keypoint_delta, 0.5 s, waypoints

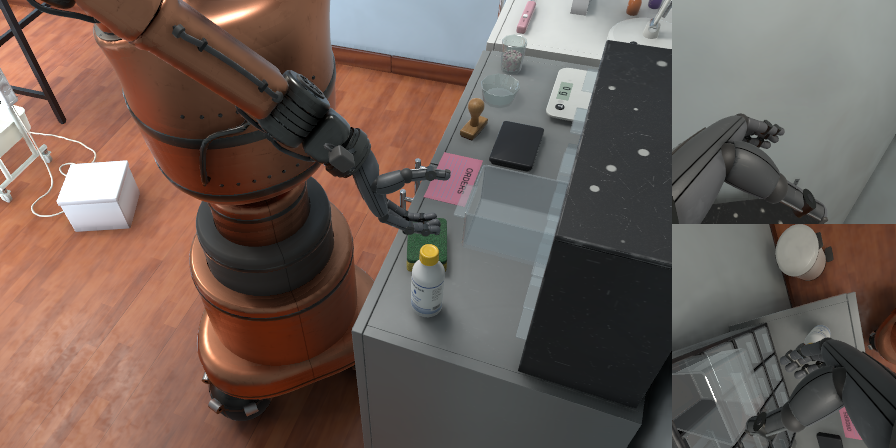R 81 591 557, 99 12 -8, -14 97 -19, 68, tips 13 -2 104, 18 79 106, 5 77 106, -10 79 103. L 318 286 788, -42 13 -90, -87 21 44, 81, tips 13 10 103, 18 -89 104, 3 -89 105, -11 -90 102. Camera 839, -6 74 67, 100 8 0

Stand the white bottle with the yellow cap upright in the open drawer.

R490487486492597582460561503t500500500i500500500m499503500r500502499 L499500500
